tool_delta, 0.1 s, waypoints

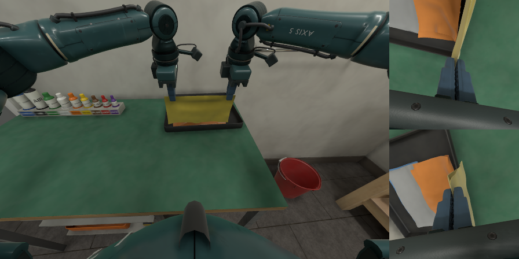R 123 215 425, -1 98 19, 2 19 -98, 2. L -77 214 417, -1 98 19, 2 19 -98, 2. Base. Head 0 41. Camera 398, 0 66 75, 100 0 0

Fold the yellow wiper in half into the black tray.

R504431513520500496498 L501434511520500497498 B500499500 E504502
